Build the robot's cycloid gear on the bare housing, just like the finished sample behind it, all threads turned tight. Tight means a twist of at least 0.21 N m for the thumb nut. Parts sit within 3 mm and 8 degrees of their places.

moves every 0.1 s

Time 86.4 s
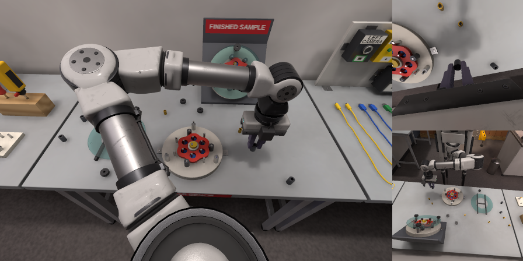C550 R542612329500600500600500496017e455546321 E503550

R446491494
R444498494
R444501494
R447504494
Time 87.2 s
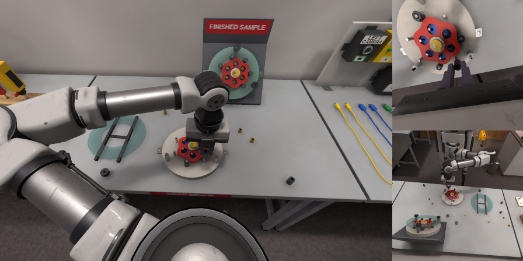C550 R506617325500600500600500496017e424553291 E503550

R496510500
hold
R500501500
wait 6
R500501500
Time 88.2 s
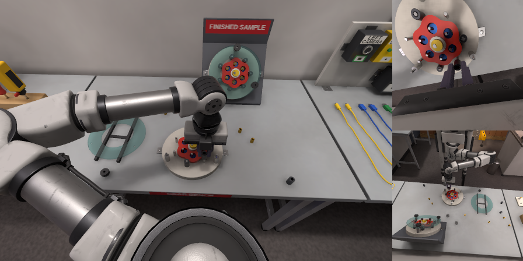C550 R506619325500600500600500496017e423554290 E503550

R501503500
R501505500
R500506500
R500506500
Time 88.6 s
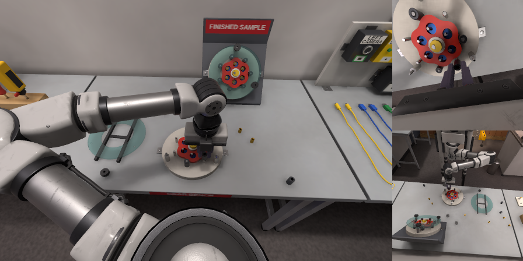C550 R506620325500600500600500496017e423555291 E503550

R500506500
R500506500
R500506500
R500506500
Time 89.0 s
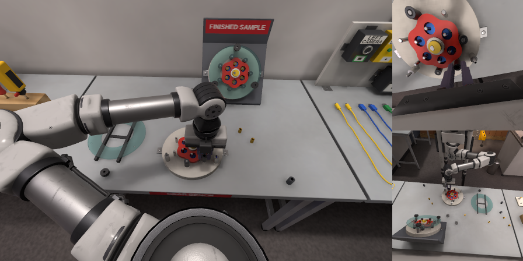C550 R506623325500600500600500496017e423556291 E503550

R500506500
R500506500
R500506500
R500506500
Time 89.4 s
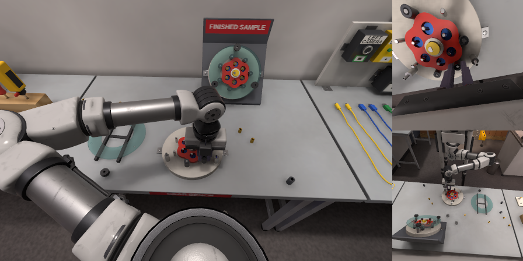C550 R506625325500600500600500496017e423557291 E503550

R500504500
R500502500
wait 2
R500500500500500500510
R500500500500500500508
hold
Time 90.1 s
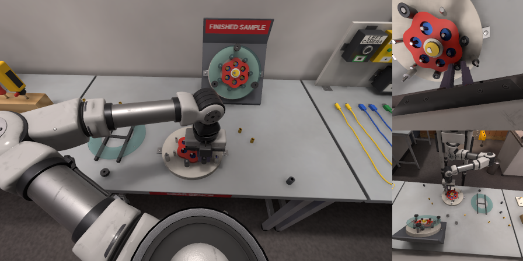C550 R506626325500600500600500496017e423558292 E503550

hold
hold
hold
R500498500
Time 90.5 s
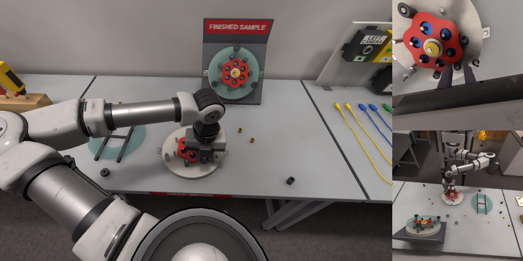C550 R506626325500600500600500496025e423558292 E503550

R502490499
R506482498
R517476496
R530476494500500500509
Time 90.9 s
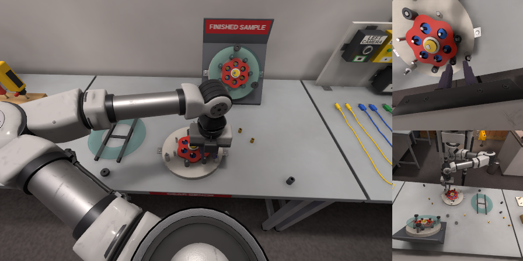C550 R511619324500600500600500496025e425554293 E503550

R544484490
R552492488
R556497487
R557499487e551491545
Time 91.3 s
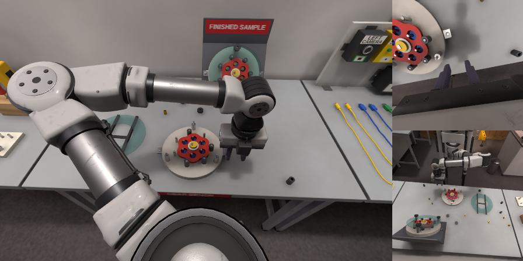C550 R529616320499600500600501496034e440548310 E503550

R557500486
R557501486
R557500487e560498533
R556501487e559514533
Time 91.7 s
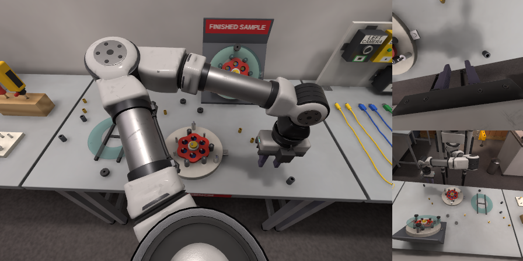C550 R555616314499600500600501496034e464545325 E503550

R553504488e558516527
R548509489e554510519
R536515492
R524519494
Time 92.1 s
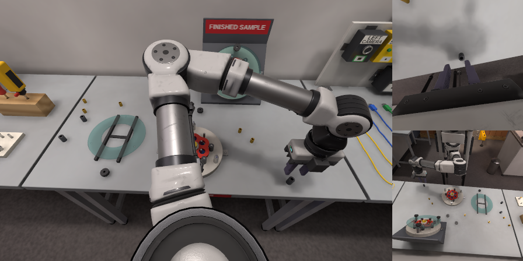C550 R571619310499600500600501496034e486550334 E503550

R511517497
R504511499
R500505500
hold
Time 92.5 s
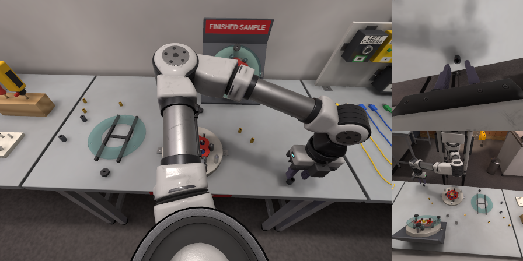C550 R574624309500600500600500496034e490552335 E503550

hold
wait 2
R500506501
R500513502
R500517502
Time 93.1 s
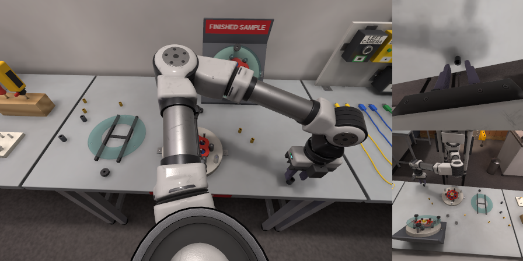C550 R574627310500600500600500496034e490553336 E503550

R500516501
R500511500
R500506500
hold
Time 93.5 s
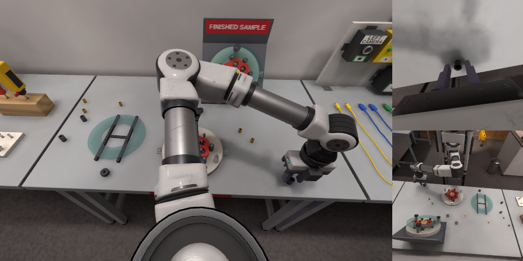C550 R574631310500600500600500496034e490555336 E503550

hold
R500500500500500500466
hold
hold
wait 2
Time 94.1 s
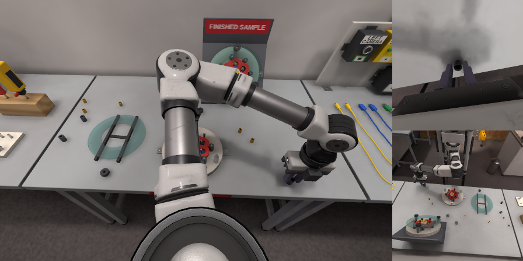C550 R574632310500600500600500496018e490555336 E503550

hold
hold
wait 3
R500491500
R499481500
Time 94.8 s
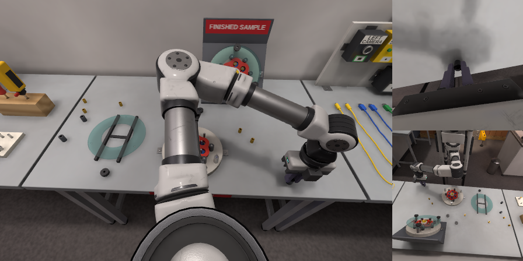C550 R574631310500600500600500496017e490555336 E503550

R497469501
R494463503
R483462510
R471467518
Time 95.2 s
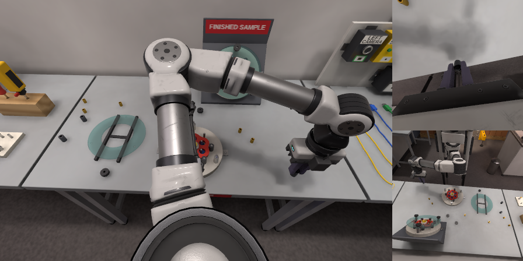C550 R571617312500600501600500496017e484548333 E503550

R461479524e452500487
R456491527
R453498529
R453500529
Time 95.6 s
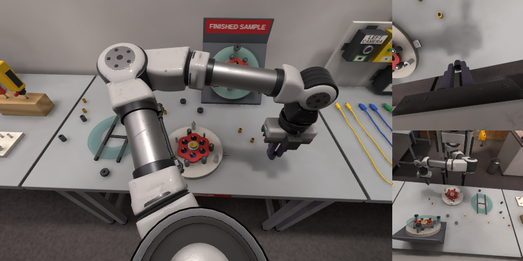C550 R556611321500600500600500496017e464549327 E503550

R453500529
R453500529
R453500529
R453500528
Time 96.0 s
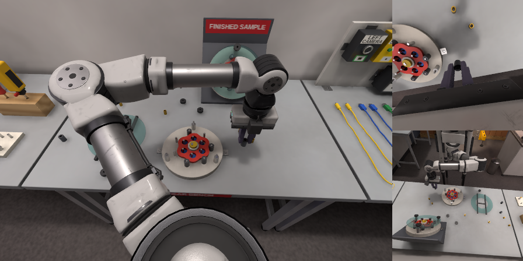C550 R535611334500600500600500496017e446552317 E503550

R453500528
R454501529
R456504527e476513479
R461508524
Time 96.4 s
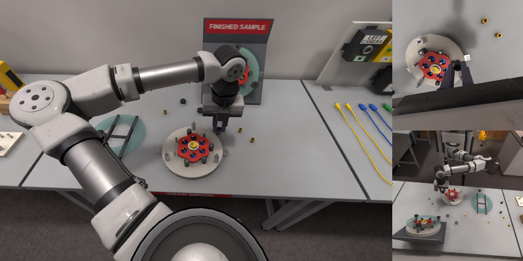C550 R516611345500600500600500496017e435556307 E503550

R471514518
R481517511
R491514506
R497509502
